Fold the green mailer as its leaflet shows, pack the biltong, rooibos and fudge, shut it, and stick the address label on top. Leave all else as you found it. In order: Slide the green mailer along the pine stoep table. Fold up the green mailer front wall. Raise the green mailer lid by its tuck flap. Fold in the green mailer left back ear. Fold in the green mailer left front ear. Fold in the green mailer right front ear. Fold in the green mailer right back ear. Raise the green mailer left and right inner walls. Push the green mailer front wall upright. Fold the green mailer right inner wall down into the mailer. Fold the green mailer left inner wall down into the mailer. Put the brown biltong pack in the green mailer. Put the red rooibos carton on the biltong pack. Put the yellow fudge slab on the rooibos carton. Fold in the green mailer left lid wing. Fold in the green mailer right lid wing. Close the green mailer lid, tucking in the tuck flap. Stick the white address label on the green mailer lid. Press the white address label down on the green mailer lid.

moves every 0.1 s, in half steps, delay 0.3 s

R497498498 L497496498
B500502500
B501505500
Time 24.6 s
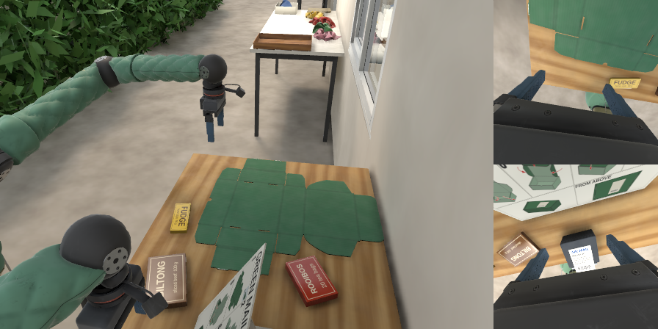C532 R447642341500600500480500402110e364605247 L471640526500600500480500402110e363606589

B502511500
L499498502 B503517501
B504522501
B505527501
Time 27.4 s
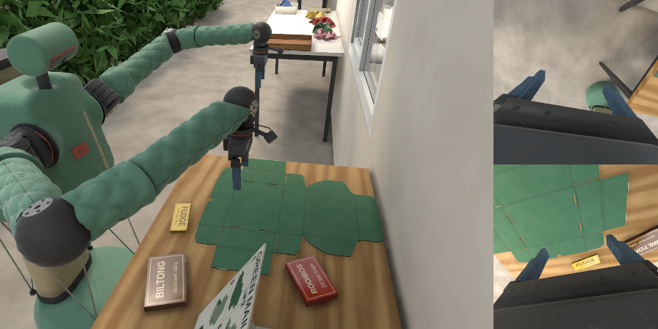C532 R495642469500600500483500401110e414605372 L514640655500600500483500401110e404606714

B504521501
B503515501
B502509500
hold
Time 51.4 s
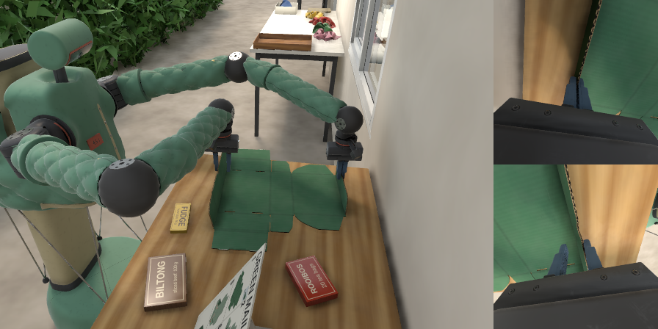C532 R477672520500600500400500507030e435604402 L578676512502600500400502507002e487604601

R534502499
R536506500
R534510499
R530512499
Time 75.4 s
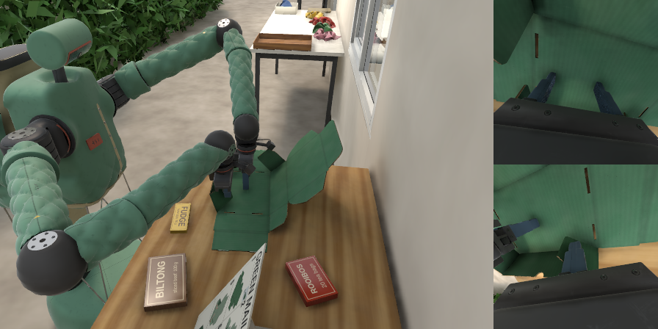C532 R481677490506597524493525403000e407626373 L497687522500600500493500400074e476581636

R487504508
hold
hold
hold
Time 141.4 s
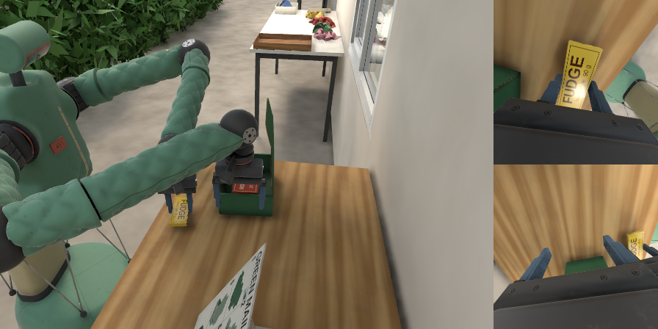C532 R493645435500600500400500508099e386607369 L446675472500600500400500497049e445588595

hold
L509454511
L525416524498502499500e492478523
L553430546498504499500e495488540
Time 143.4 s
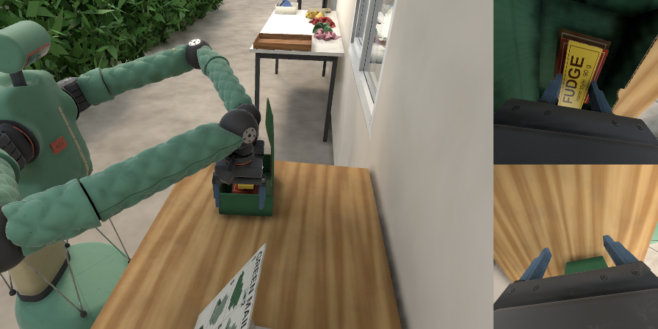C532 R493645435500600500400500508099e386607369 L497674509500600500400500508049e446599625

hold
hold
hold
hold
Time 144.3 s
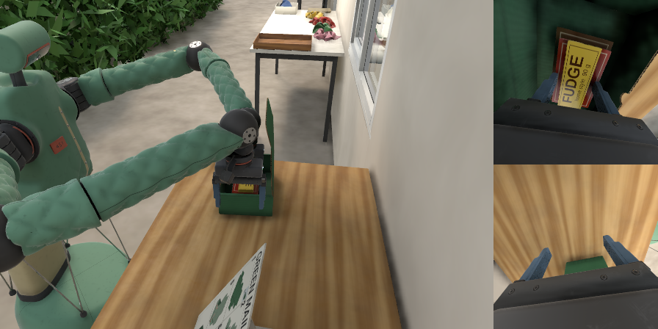C532 R493645435500600500400500508099e386607369 L498673510500600500400500508066e445597624

R522472535514500497482 L431458559478502500500e473506605
R524466543517500497500 L431458581468502500496e460518634
R525466541517500497492e530496523 L449452589463502501491e452536642
R527466538518500495500 L485448594460500502500e451552636
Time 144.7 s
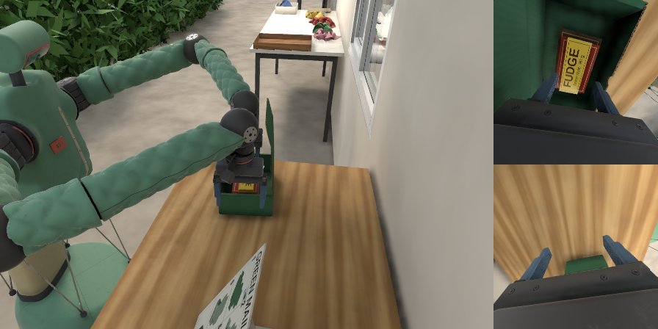C532 R495643437501600504400501508082e388606370 L492660514501600495400501508063e441593638

R529466536518500495491 L518446592457502502496e454564618
R529470536518500495500 L535444594456502501500e453568606
R527470538517500497491 L544446592458502501496e455564588
R526466540517498497500 L557446587461500500500e466562564
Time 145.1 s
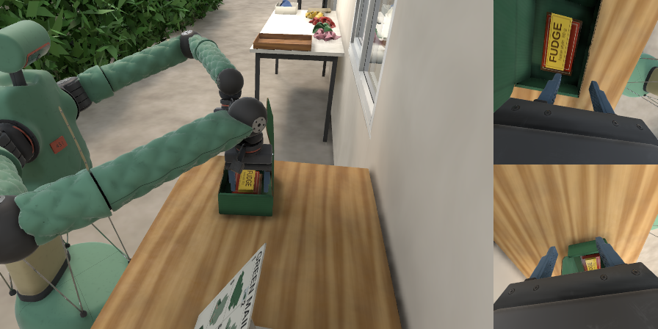C532 R501636445504599517400503508064e392605374 L485650532500595468400503509050e430601668

R526464540519498496492 L573450578464500500500e480556540
R527466538519500496500 L588458562470502501500e506550506
R527470535517500497495 L601468547476502500496e522540481
R524486536514500497500 L601480530478500500500
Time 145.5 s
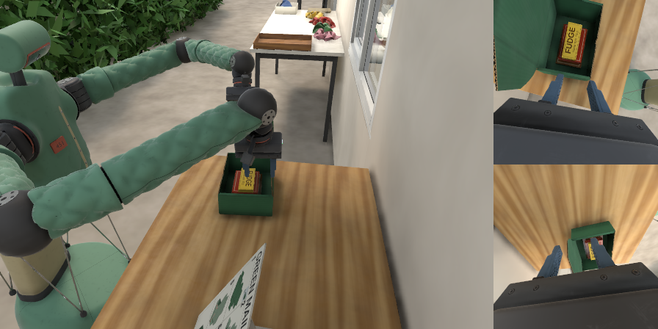C532 R507630453506596529400504508047e396605377 L497639551499581441400505508046e421612684

R516502533511500498500 L589492515481500499500
R508502520507500497500 L553496504
hold
hold
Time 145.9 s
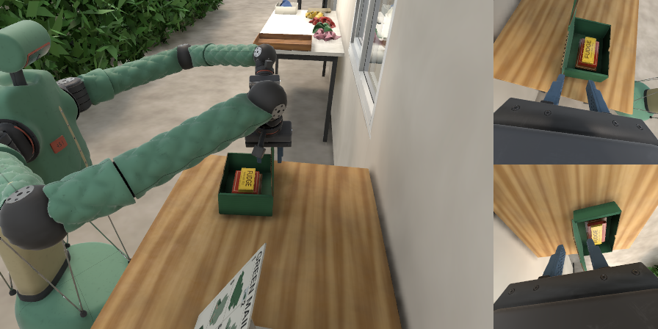C532 R514626461508591540400505508042e401606381 L518634560498569428401505509042e425620680

R494494501
hold
hold
R500500500 L501500498
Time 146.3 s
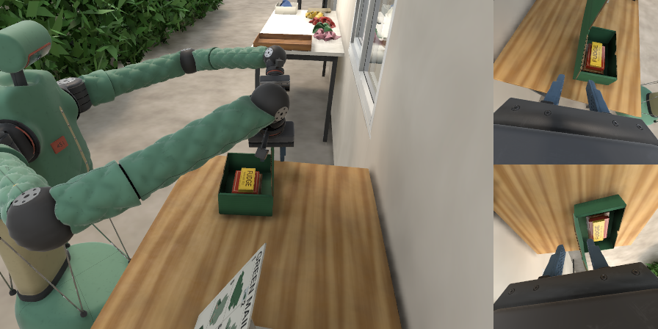C532 R514626463509590542401506508042e401607381 L523633560498567426401506508042e426621679

R498500499 L499500497
hold
hold
hold
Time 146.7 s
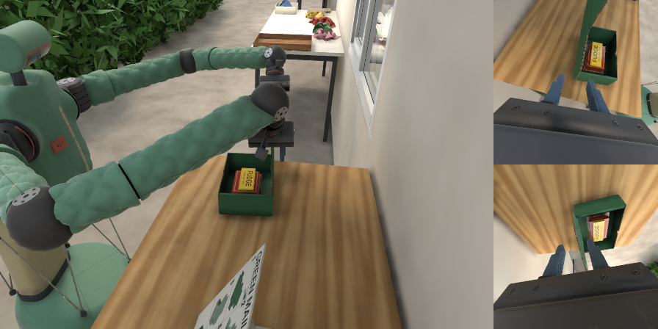C532 R515627463509590542400506508042e401607381 L523634560498567426401506508042e427621678

R495526514499500497497 L493518478498498499497e513512485
R495554528499500497490 L489538456497498498490e519520479
R499560530 L492542448e524526472
R502548526501500498480 L496534456499500497474e521520473
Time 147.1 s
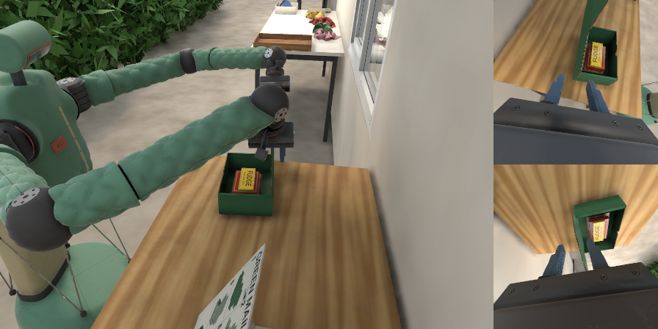C532 R514629463509590542401507508042e401608381 L523635558498567426401506508042e427621678

R499530516 L496522473
L496502492500500500500
hold
R497494501500500500488 L496496502500500500488
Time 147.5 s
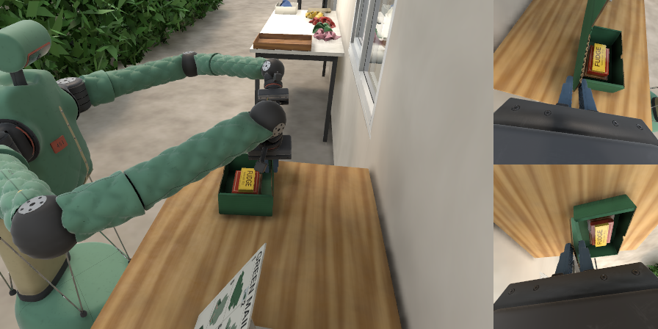C532 R515640469510590542401507508012e402612381 L522644549499566425401508508013e429624675

hold
R499498502
hold
R497498501500502500500 L497500501500498500500
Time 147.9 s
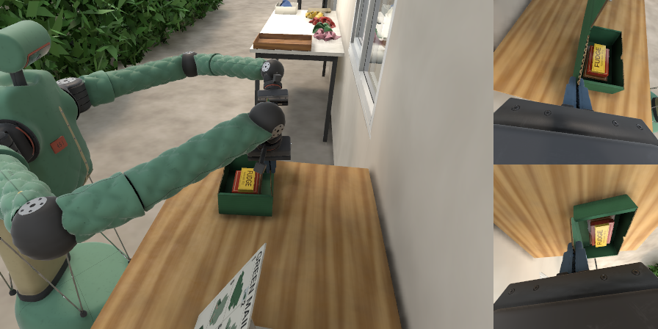C532 R515640469510590542401507508002e402612381 L521643549499566425401507508002e429624675

R493498503499510497500 L494500501498490499500
R486500503501522496500 L487500501498478496500
R479500505502542497500 L478502500498458496500
R476500508505558496500 L471502497495440497500e461462544
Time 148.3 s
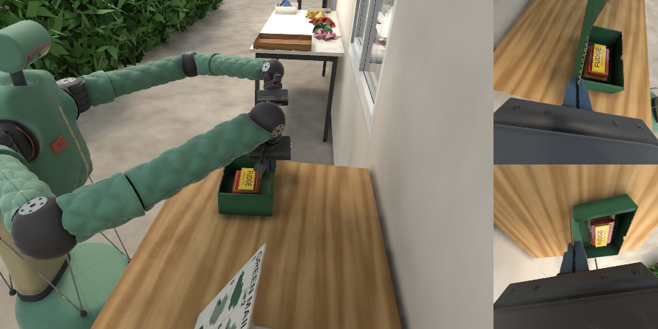C532 R514640469512590542401508511002e401612380 L521643549501566425400508505002e428624676

R476500510505556496500 L472502495494442498500e467450531
R479500510504550498500 L476502493496450499500e479446513
R483500510506548499500 L480502491497454501500e488444499
R485500512506546499500 L480502491497456501500e496454492
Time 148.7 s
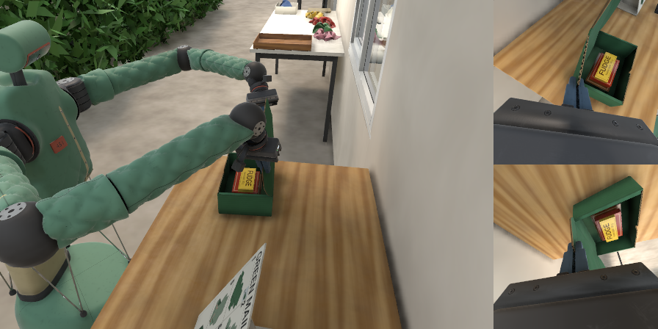C532 R510640470529588537412510546002e394611374 L516644549531563428406510468002e419616686

R485502512504544498500 L478504490496456499500e507492490
R485502514504544498500 L481504489497458498500e519534489
R485502514504544498500 L482504488496458499500e531554480
R484502516505548496500 L482506483494452498500e541566468
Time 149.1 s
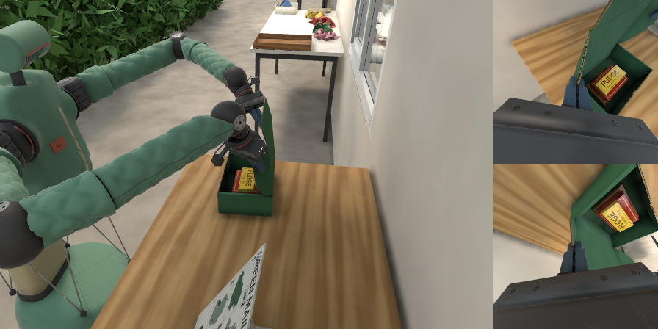C532 R507640472542586528432509573002e390608372 L512644547554559440422509438002e416607688

R482504519509558494500 L480508479492442494500e550562454
R480506523511566491500 L481508475488436492500e559542434
R479508527513568487500 L480510472486432488500e566526417
R478510526513564485500 L482512473484434484500e568524403
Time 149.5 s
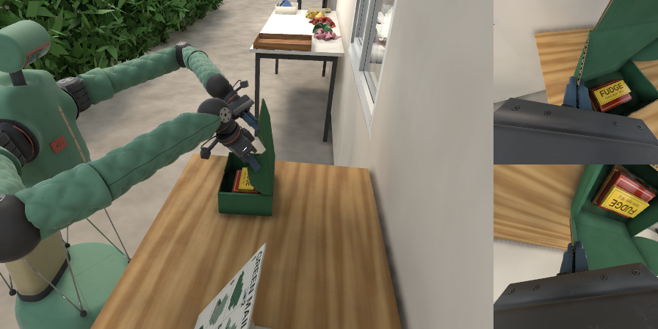C532 R504641475554583514464507593002e390604373 L508645544574555462450507414002e423618683

R477512523513552480500 L481514478485444480500e558532414
R478516519511538476500 L481516485487460477500e542534434
R475518512508522474500 L480518494492478473500
R474522506502508472500 L480520501496492471500
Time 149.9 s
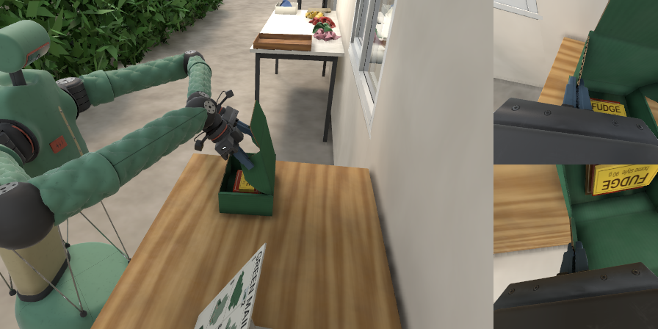C532 R500644480567574493511499599002e395601377 L504648538591542495495499400002e435623665

R473524504499500470500e496530488 L481522504499498470500
R474526502497496469500e495532487 L482524505501502467500
R477526499495494472500e495536487 L484524506504506469500
R478526500494492474500e495538487 L486522507505508472500
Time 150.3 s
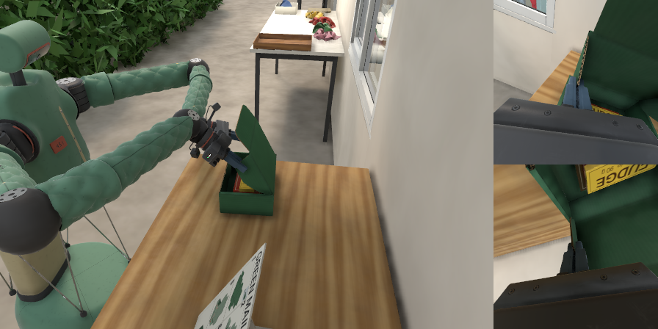C532 R495648481581557487519494598002e395606376 L500653537598520502503493400002e438630661

R486514500496494485500 L491512506504504483500
hold
hold
hold
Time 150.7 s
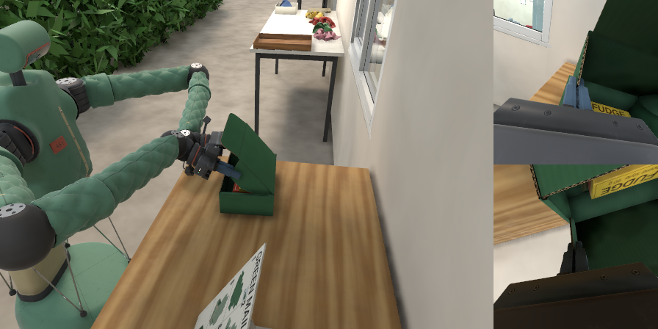C532 R492653481591540489514496599002e392612373 L497657538600501497497495400002e437635663

hold
hold
L499496504
L498494506
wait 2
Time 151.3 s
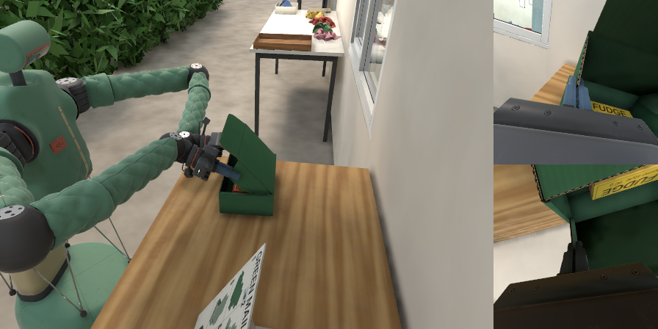C532 R492653481591540489514496599002e392611373 L497657538600501497497496400002e437635664

hold
R499496502500500500500
hold
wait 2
R499496502500500500500
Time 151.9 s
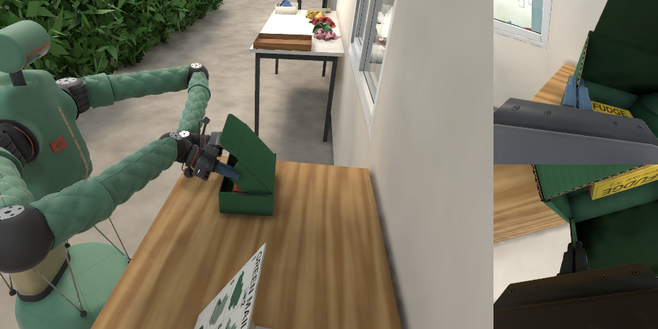C532 R492653481591540489513496599002e392611373 L497657538600502496496496400002e436634664

hold
hold
hold
R497498501501500498518
hold
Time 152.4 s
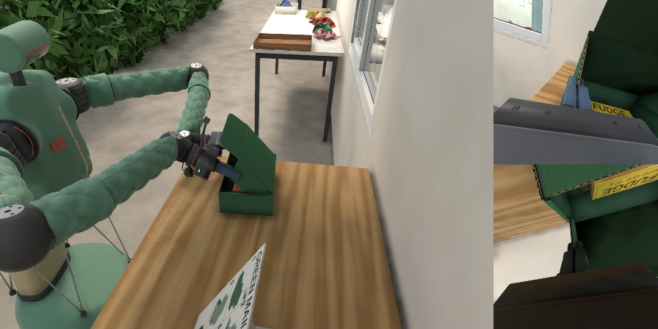C532 R492652481591541489513497599002e392611373 L497657538600502496497496400002e436634664

hold
R498496503 L499496502
hold
R483492503
R463486504502500501500
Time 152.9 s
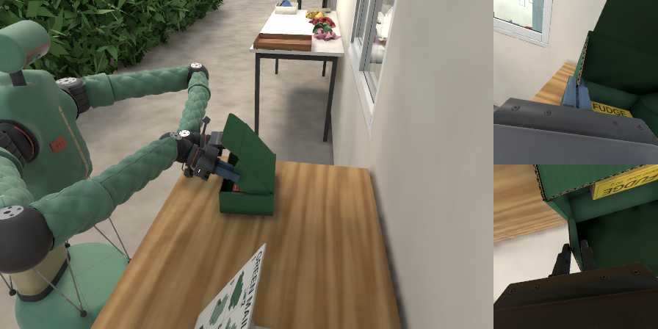C532 R492653481591541490513496599020e392611372 L497657538600502497497495400002e436634664

R441474498502500501503e480492487
R426464488499500502506e467488478
R442458485489486509500e451480469
R472458484475466522505e440472467
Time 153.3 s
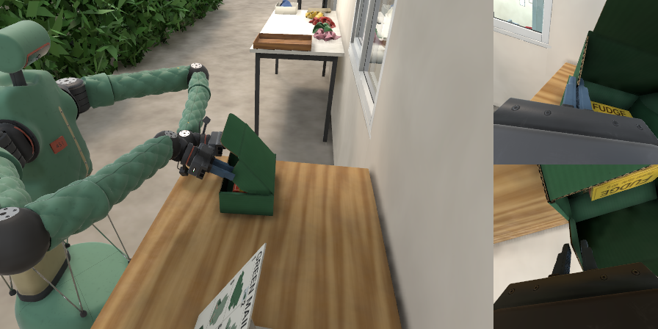C532 R485650481591541490513495599020e389610370 L497657538600502497497495400002e436634664

R491456484468454529500e440466471
R494456484467452531504e449464480
R493458486468454529500e462466489
R492454487468452529505e472466495
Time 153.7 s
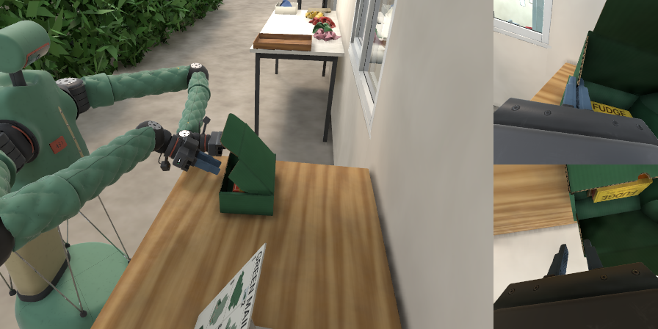C532 R477642477585552501492511599031e376604363 L497657538600502497497495400002e436634664

R495456489467452531500
R499458494466452532505
R506460506466452532500
R513462516467452531505
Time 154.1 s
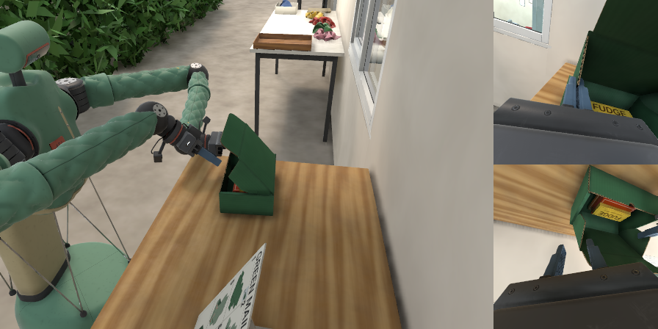C532 R476633474569572513455527585040e369597362 L497657538600502497497496400002e436634664

R523464530468452529500
R532466541467452531506e584448579
R537470549467452531500e591446593
R538468555465454530504
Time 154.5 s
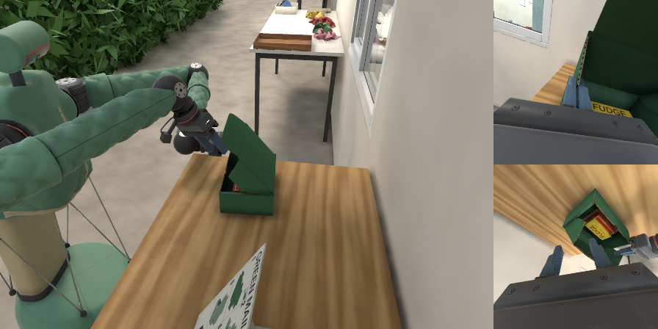C532 R479626477544588515423530556050e377588370 L497657538600502497497496400002e436634664

R535474570470460526500
R532482592475466522500
R522496607485480512500e582478611
R511506612493492503500e566486595
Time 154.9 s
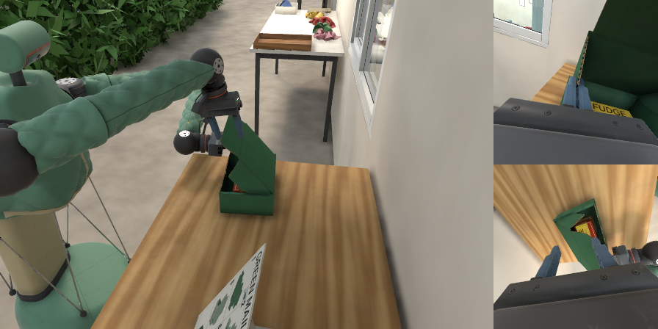C532 R488620488520598503404518520060e396576390 L497657538600502497497495400002e436634664

R502522576e546502560
R498542532e528518524
R490550500501500496500
R482552498500500493500
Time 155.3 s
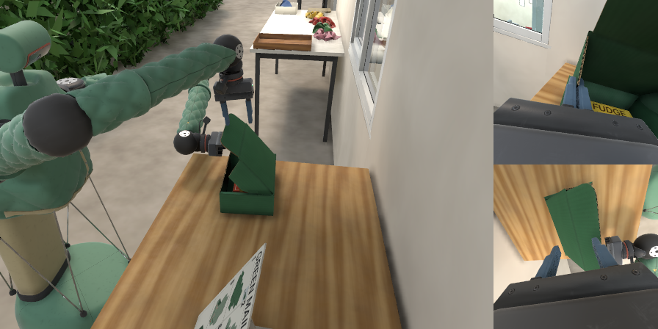C532 R492622509514599498401514510060e409572408 L497657539600502497497495400002e437634664

R486554500501500488500
R496556499500500483500
R508552498499500477500
R521546497498500474500
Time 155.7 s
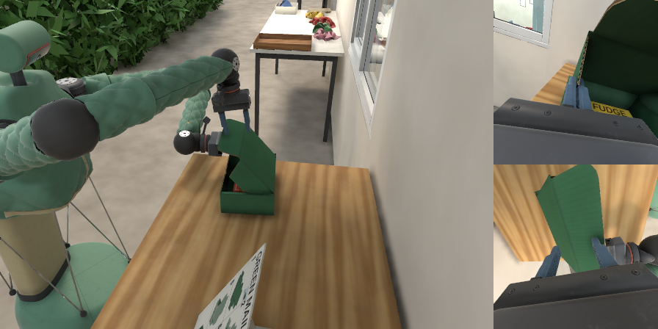C532 R490633510518598498402519510060e409576406 L497657539600502497497495400002e436634664

R534534496499500470500e507512500
R541522496498500467500
R542508495496500463500
R544498496496500459500
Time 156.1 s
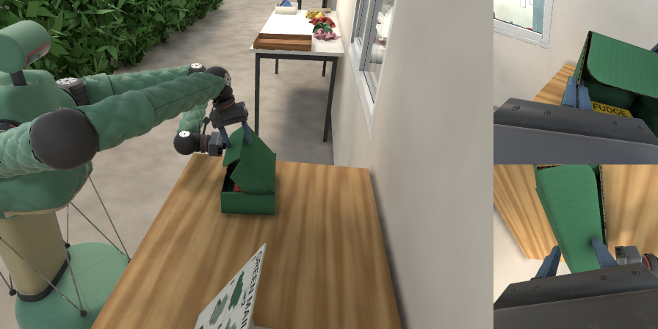C532 R494643510536593497407536510060e409578404 L497657539600502497497496400002e437634664

R536488497497500462500
R528482497496500466500
R516484498497500479500
R504492498499500494500
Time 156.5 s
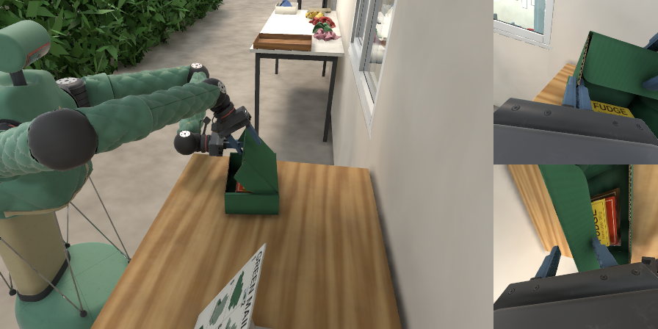C532 R502644509559581494420559508060e408578403 L498657539600502499499497400002e437634663

R488506499503502524500
R470518501505502554497e521512519
R459518504506500577500
R455510506507500587500
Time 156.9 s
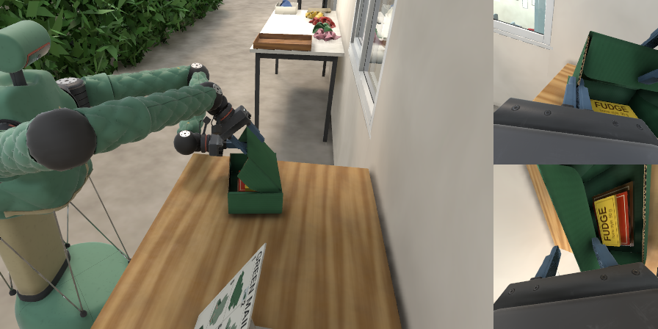C532 R503643508560580494421560508060e408578403 L497657539600502499499497400002e437634663

R467500506507500565500
R482498505504500529500
R492500502502500508500
hold
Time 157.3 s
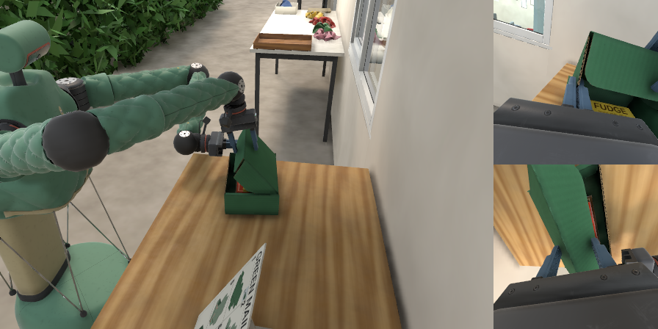C532 R496646509512599498401512510058e414582408 L497657539600501498498496400002e437634663

hold
hold
R497502501500496500500 L498496499498500499514
R498502499500494500500 L498496499498500499516
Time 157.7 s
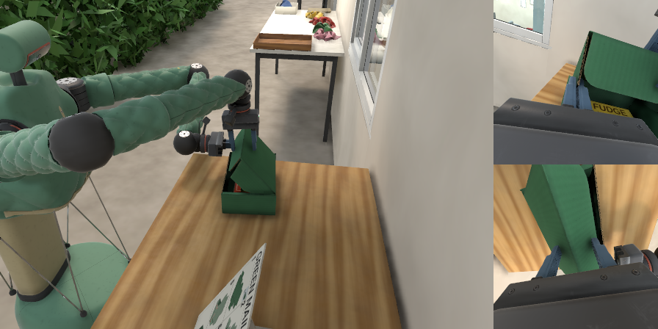C532 R495646509509600499401509510058e414582408 L497657539600502497498496400002e437634664

R498502499501496503500 L496496499
L490496500
L471498504
R497502501499500497503 L448498508e495506511
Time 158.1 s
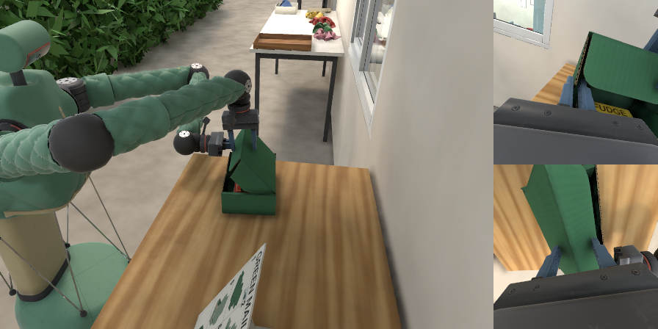C532 R495646509509600499401509508058e415583408 L497657539600501498498495400018e437634664

R487512501501500488500e508510506 L432496522e489504519
R477524501499500477500e490502483 L432496533499500504500e480502533
R473534501498500467500e486502478 L459502547502500526503e469494549
R476538500497500462495e487504479 L486504556501498549500e460478560
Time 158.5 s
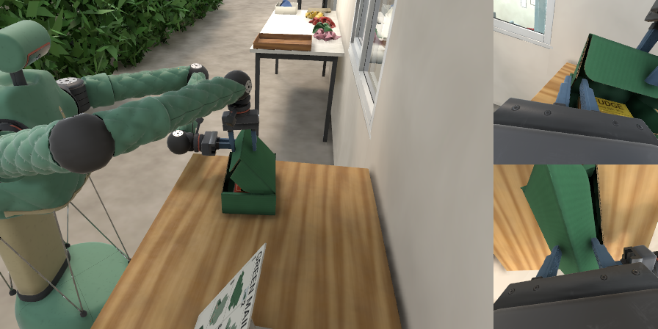C532 R495647509512599499401512507058e414583407 L487657541600501497497495400018e435635666

R478538500497500464500e493508486 L500506558500498560500e458470561
R483538500498500467493e498510489 L500506558501500563500e455470559
R487532501500500476490e503514495 L498506557501500563503e459472554
R488526499500500486523e506514499 L493504556501500563503e461474544
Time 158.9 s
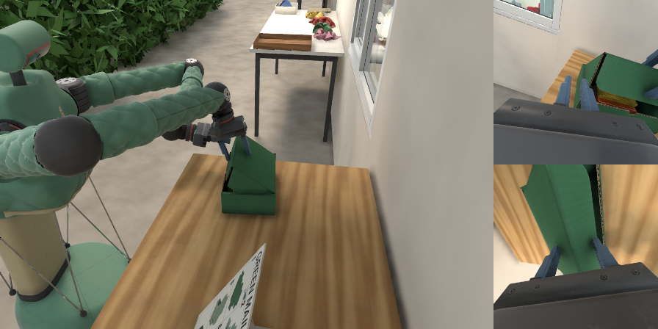C532 R490655510537593497408537507057e410581402 L483658552595531498499496400018e427630678

R480518501502500511500e509514504 L492504558501500563500e465476537
R473510501503500536532 L491502552500500558500e474486528
R476508500503500546500 L492500533500500539500e488490511
R481512499503500546500 L495498511
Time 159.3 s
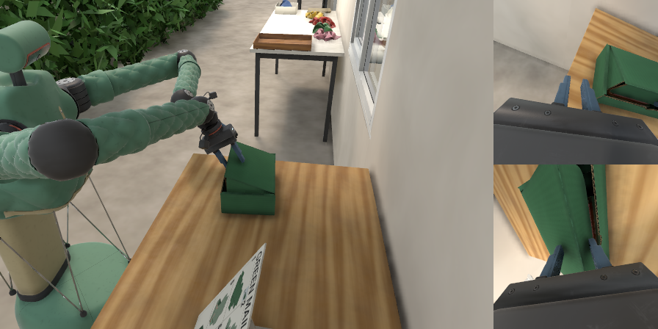C532 R487661510545589497411545507061e409583401 L482660565572570499501497400021e419624689

R485522497501500537500 L498498499501500503500
R489526498502500526500
R494524498502500516500
R496520499
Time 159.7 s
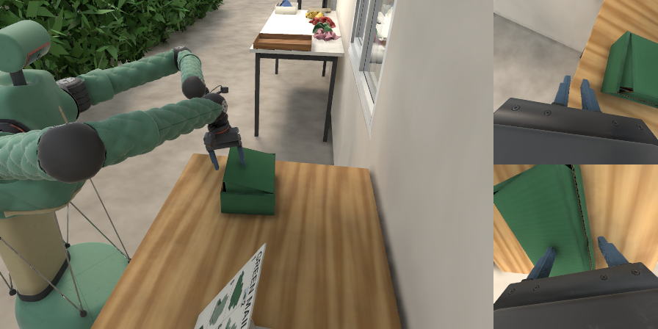C532 R483665510516599499402516507080e412586403 L482660569559581498501497400021e416622691

R497512498
R497498498
R496464488
R496432473e483480489
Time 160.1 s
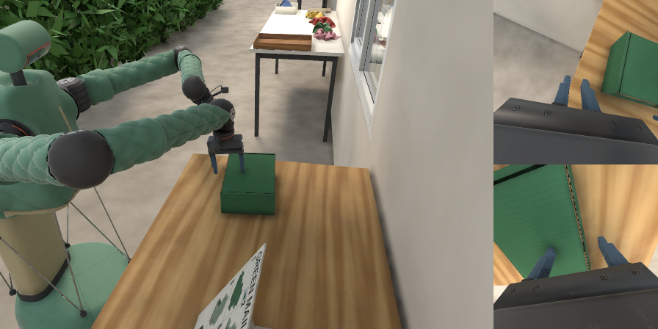C532 R483669510510600499401510507080e414589403 L482660569559581499501497400021e416622691

R494430445e468482469
R492450427e464498456
R494474445
hold
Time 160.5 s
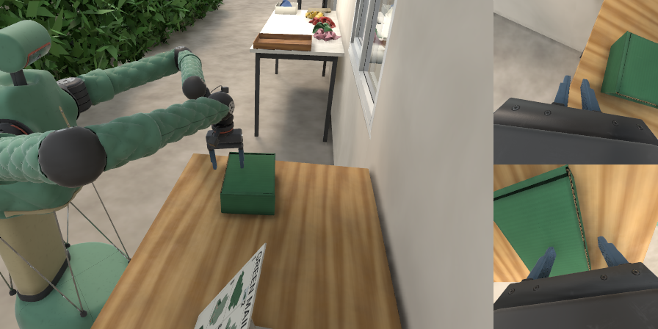C532 R482659505510600499401510507080e409585399 L482660569559581498501497400021e416622691

R499498502499500502500
hold
R497496501
L496496499
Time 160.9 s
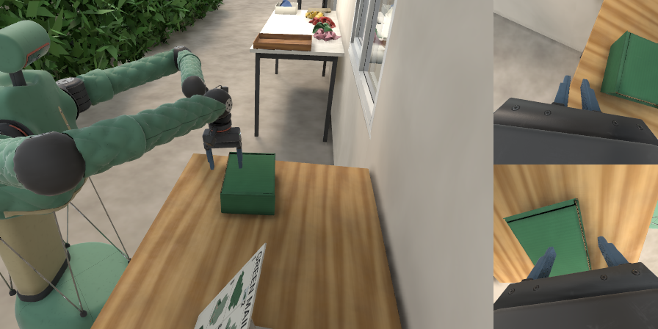C532 R481656498509600499401509507080e405585394 L482660569559581499501498400021e416622691

R496496495 L495496497
R496494495 L495496497
L495496497
L497496498
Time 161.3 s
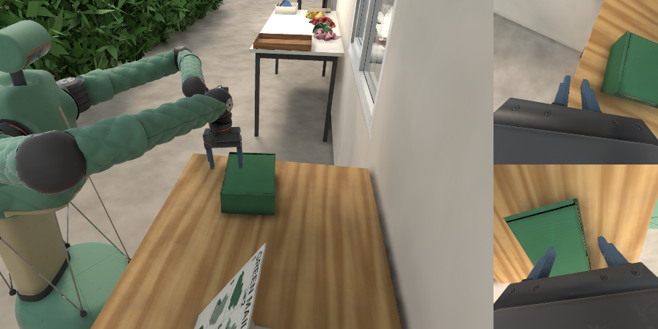C532 R481656498509600499401509507080e405585394 L481660569559581499501498400021e416622691

hold
hold
L498468499
L498444499
L497454498
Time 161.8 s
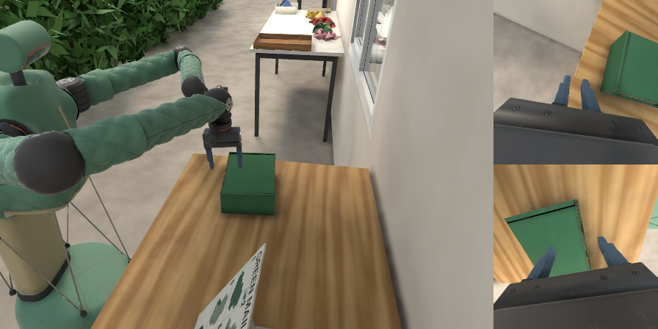C532 R481655497509600499401509507080e405585394 L481660569559581499501498400021e416622691

hold
hold
L500498500
hold
